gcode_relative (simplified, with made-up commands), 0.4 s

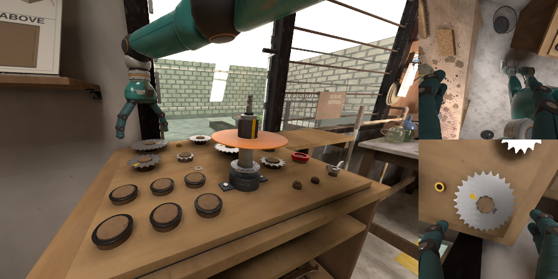R 683 -94 79, -1 2 -100, -25 97 2, 126, tips 0 -73 145, 12 72 146, -12 72 147. L 301 367 361, 0 0 -100, 0 -100 0, 126, tips 0 75 145, 12 -74 147, -12 -74 147. Base. Head -30 16. Camera 179 -46 178, 83 -48 -27, -50 -87 0

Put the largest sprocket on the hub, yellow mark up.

T1 G91 G1 X-13.6 Y-4.1 Z1.1 A0.1 B-0.2 C4.8 S126.1
